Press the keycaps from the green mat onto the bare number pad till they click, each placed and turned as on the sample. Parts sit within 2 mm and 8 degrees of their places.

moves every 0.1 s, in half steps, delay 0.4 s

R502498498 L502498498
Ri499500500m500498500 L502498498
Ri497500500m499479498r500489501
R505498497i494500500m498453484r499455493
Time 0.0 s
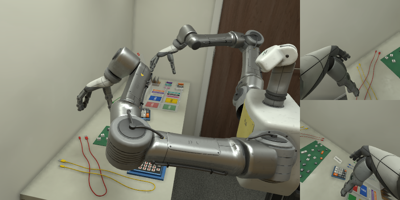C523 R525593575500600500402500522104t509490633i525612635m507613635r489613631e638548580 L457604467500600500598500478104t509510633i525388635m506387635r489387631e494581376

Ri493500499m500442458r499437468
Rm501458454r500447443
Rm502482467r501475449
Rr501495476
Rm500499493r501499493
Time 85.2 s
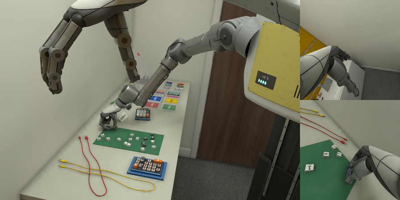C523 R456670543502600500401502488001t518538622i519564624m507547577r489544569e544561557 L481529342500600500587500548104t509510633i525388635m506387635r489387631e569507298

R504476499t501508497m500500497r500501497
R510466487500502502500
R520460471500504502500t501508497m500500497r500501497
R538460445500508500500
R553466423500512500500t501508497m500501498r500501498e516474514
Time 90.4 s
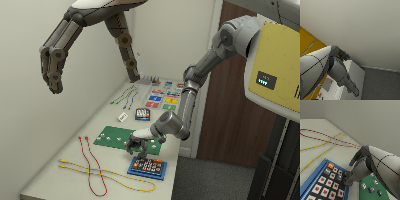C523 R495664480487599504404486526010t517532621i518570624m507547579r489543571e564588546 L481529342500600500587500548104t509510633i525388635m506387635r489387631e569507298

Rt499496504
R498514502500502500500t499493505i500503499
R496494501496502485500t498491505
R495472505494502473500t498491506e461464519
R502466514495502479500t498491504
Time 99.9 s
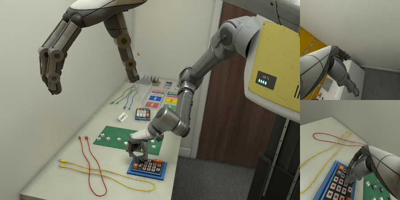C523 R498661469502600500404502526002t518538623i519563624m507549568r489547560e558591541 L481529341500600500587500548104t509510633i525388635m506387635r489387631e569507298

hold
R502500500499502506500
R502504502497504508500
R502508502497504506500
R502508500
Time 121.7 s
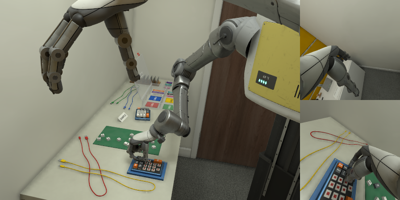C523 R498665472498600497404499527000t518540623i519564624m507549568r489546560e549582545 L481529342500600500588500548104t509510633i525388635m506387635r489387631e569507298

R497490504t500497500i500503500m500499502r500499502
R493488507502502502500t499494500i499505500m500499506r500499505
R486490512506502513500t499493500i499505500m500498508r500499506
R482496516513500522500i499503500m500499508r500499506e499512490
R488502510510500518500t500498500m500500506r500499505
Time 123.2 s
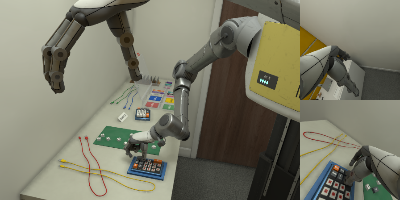C523 R495665475487599503405486527008t517534620i518570624m507547580r489543571e549584544 L482529341500600500588500548104t509510633i525388635m506387635r489387631e569507298

R495496503496502485500t498492505
R495474505494500473500t498491506e467458518
R502466514495496479500t498491504e472448526
R510468528499490492500t500499500
R522484556500480500500t501503498
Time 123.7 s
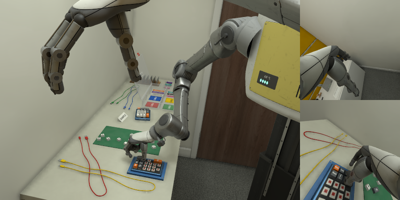C523 R495665475488599503404488527009t517533619i518571624m507547580r489543571e549584544 L482529341500600500588500548104t509510633i525388635m506387635r489387631e569507298

R529496579500470502500t501504497i500500499
R531510595500464500500
R529516599500462500500e522410545
R529520599500462500500e523422536
R528520589500466500500e527444526
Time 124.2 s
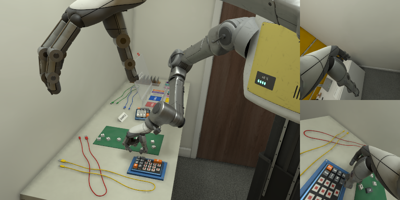C523 R496660481502600500402502520018t515526624i518573624m507547580r489543571e546570552 L481529341500600500587500548104t509510633i525388635m506387635r489387631e569507298

R525520568500474500500e526472516
R518518545498484500500
R509512519
R503506506500498500500
R500502500
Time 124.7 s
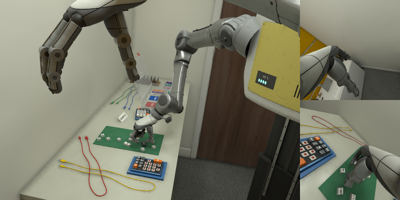C523 R503664506502600501401502487015t516528622i518573623m507547580r489543571e552550564 L481529342500600500588500548104t509510633i525388635m506387635r489387631e569507298

hold
hold
hold
R502506498t500501500i500499500
R502512498t501505500i500496500
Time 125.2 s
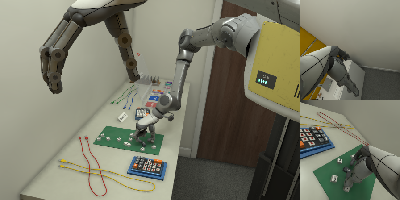C523 R505667512502600500402502480015t516528622i518573623m507547580r489543571e556549565 L481529342500600500587500548104t509510633i525388635m506387635r489387631e569507298

R502512498
R502506500t501505500i501496500
R502502498t501505500i501496500
Rt501505500i501496500
Rt501505500i500496500
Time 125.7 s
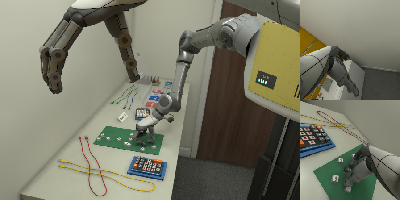C523 R505669512502600500402502480012t516531622i518571623m507547580r489543571e556550565 L481529342500600500587500548104t509510633i525388635m506387635r489387631e569507298

R502498500t501504500i500496500
Rt501504500i500496500
Rt500500501i500498500
Rt500503499i500498499
Rt501506497i501495497m500500497r500500497
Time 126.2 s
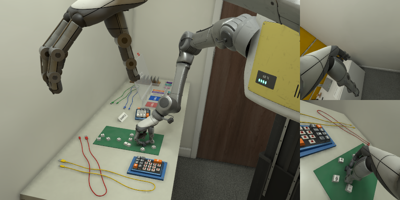C523 R505670512502600500402502480001t518538622i519565623m507547580r489543571e557552564 L481529342500600500587500548104t509510633i525388635m506387635r489387631e569507298

Rt501505498i501496498
Rt501506498i501494498m500500496r500500497
R502496500t501507498m500500497r500500497
R502494500t501508497i501493497m500500497r500500497
R502486498m500500497r500500497
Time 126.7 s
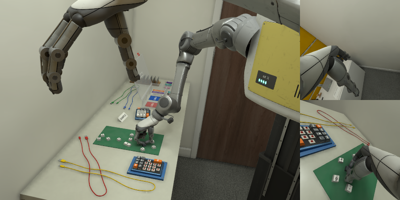C523 R505670512502600500402502480000t518539622i519564624m507547578r489543569e557552564 L481529342500600500587500548104t509510633i525388635m506387635r489387631e569507298

R503476496t501508497m500500497r500501497
R506468489500492500500
R507462477500480500500t501508497m500500497r500501497
R510462457500462500500
R515468439500446500500e468474496
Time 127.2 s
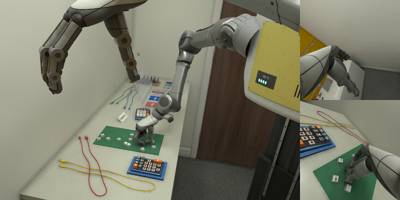C523 R505669512502600500402502480000t518539622i519564624m507547574r489543565e557551565 L481529342500600500588500548104t509510633i525388635m506387635r489387631e569507298

R516480428500438500500t501508497m500501498r500501499e465494489
R517490422498432500500e467506487
R519498420498430500500
R517498422500430498500
R517500422500434498500t501508497m500501499r500501499
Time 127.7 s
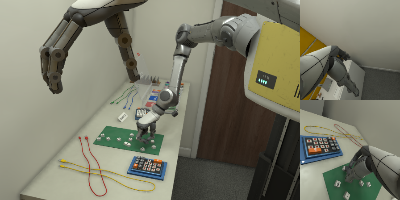C523 R507660502501600502413502451000t518539622i519564624m507547570r489545561e552543565 L481529342500600500587500548104t509510633i525388635m506387635r489387631e569507298

R516502428498440498500
R514508445498454498500
R509510465498470500500
R506508483500484500500
R505504493
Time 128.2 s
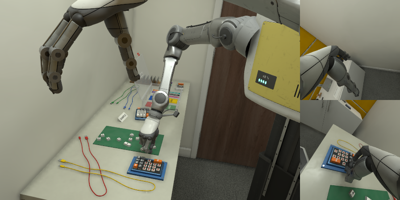C523 R510660484500600502451502413001t518539622i519564624m507548568r489546561e541545560 L481529342500600500587500548104t509510633i525388635m506387635r489387631e569507298

R500500498
hold
hold
hold
R502504498495506495500
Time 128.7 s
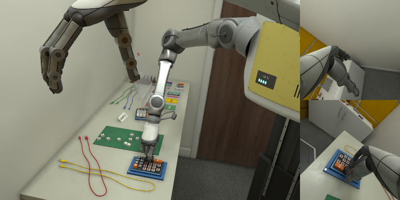C523 R512662476500600502474502403001t518539622i519564624m507549567r489547560e534549556 L481529342500600500588500548104t509510633i525388635m506387635r489387631e569507298

R500508500491510493500
R501508504493508495500
R502506502
R502506498
R502506498
R502504498
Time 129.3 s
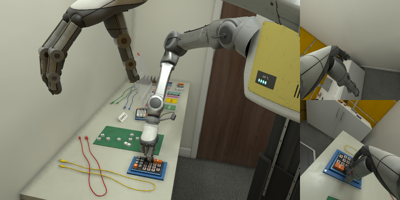C523 R512663475504600499471500404001t518539622i519564624m507549567r489547560e539553557 L481529342500600500588500548104t509510633i525388635m506387635r489387631e569507298

R502500500
hold
hold
Rt501506498i501494497
R502496498t500502499i500498499
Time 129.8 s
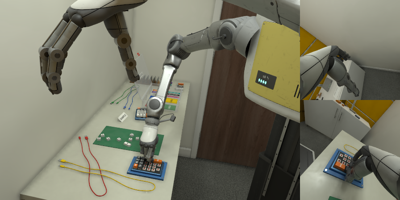C523 R512665476504600497470499405001t518539622i519564624m507549567r489547560e542556557 L481529341500600500587500548104t509510633i525388635m506387635r489387631e569507298

Rt500499500i500501500
R502494498
R499490496t500499500i500502500
R496488487498500502500t499496500i499503500m500499504r500498504
R493490477489500509500t499493500i499505500m500499506r500497507
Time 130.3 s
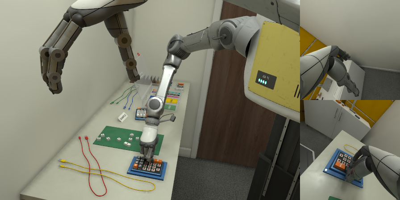C523 R512665476504600497470499405001t518539622i519564624m507549567r489547560e542556557 L481529342500600500587500548104t509510633i525388635m506387635r489387631e569507298

R489492476480500515500i499503500m500499506r500498508
R493498491484502514500i500502500m500500507r500499506
R500506500493502507500t500499500m500500506r500500504
R502516500m500500505r500500503
R500522498
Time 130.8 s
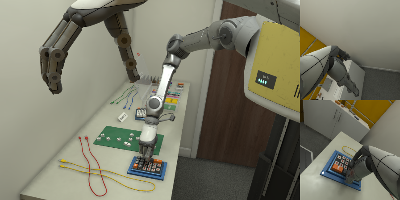C523 R511663474503600496470497405005t517536622i518567624m507548569r489545562e544557557 L481529342500600500587500548104t509510633i525388635m506387635r489387631e569507298

R500522500m500500502
R502522500
R502520500
Rt499496505
hold
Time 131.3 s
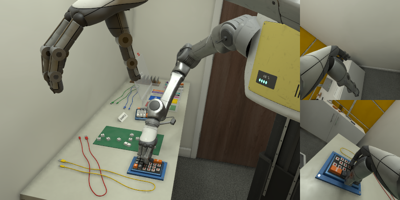C523 R509664471496599487470486406009t517533621i518570624m507547579r489544571e555567558 L482529342500600500588500548104t509510633i525388635m506387635r489387631e569507298

Rt499494506
R503516496t498490506i500503500
R501508494504498499500t497489506i499503500
R501498492513498496500t497487507
R501488492517500496500t497487506
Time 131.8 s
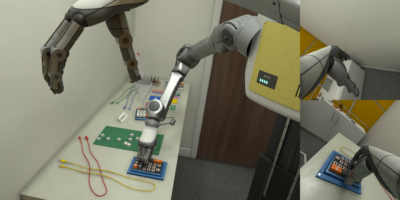C523 R509665472496599488470487406007t517535619i518570624m507547580r489544571e554567558 L482529342500600500588500548104t509510633i525388635m506387635r489387631e569507298

R503480492517500496500t498488504
R501474510513496496500t498491502
R494472527506488497500t500501498
R489482549502474498500t501506497e549504527
R481492576500456500500t501507497e570524532
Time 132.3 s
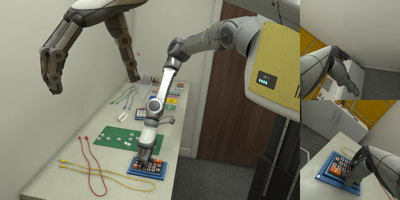C523 R509664470499600494470494405013t516531623i517573624m507547580r489544571e539557555 L481529341500600500587500549104t509510633i525388635m506387635r489387631e569507298

R474498599500444500500t501505498e552520521
R465498604500436500500e519510507
R461498606500434500500e495506495
R463500608500434500500e478506487
R465506608502434500500
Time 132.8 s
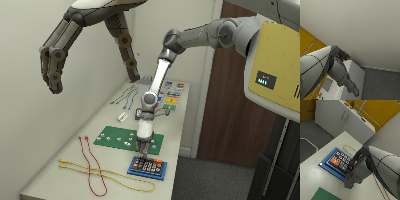C523 R506660480501600502488502401018t516526623i517573624m507547580r489544571e538550557 L482529342500600500588500548104t509510633i525388635m506387635r489387631e569507298

R465514608502434500500
R465518606502434500500
R465520602502438500500
R470520581504448501500
R480518556504464501500
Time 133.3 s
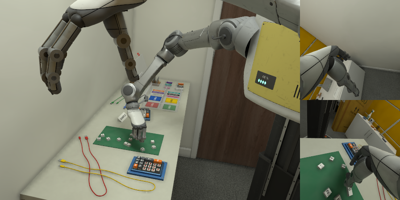C523 R498660506499600501539501408016t516528622i517573624m507547580r489544571e538552557 L481529342500600500587500548104t509510633i525388635m506387635r489387631e569507298

R490514531504478501500
R496510514
hold
R500500498
hold
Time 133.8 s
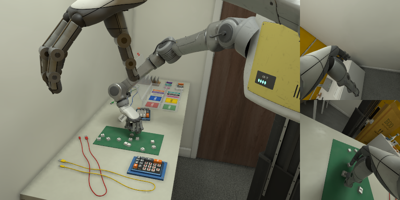C523 R489666532499600499581500442016t516528622i517573624m507547580r489544571e530559549 L481529342500600500588500548104t509510633i525388635m506387635r489387631e569507298

hold
hold
R502506498502502500500t501504500i501496500
R502512498502504500500t501505500i501494500
R502512498t501505500
